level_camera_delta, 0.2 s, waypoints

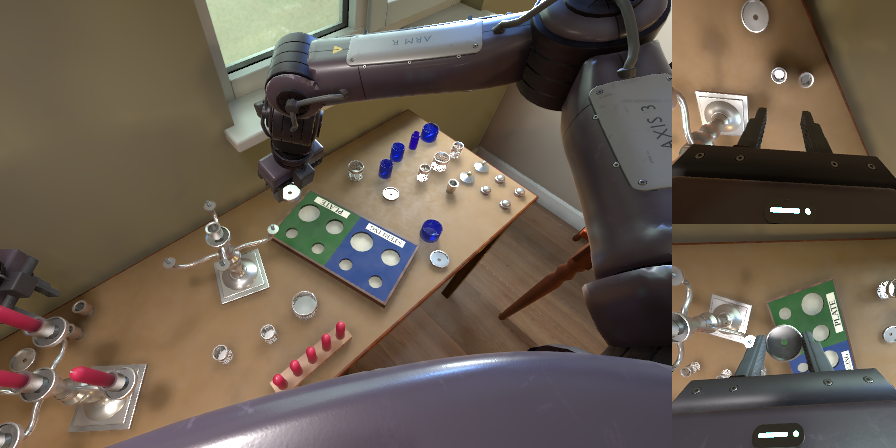R -94 492 414, -17 97 19, 73 0 68, 45. L -538 569 196, 1 100 0, -5 0 100, 43. Base. Camera 1499, 0 83 55, 100 0 0

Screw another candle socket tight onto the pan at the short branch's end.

R394474470500472500490 L470567487500420501500 B500500500
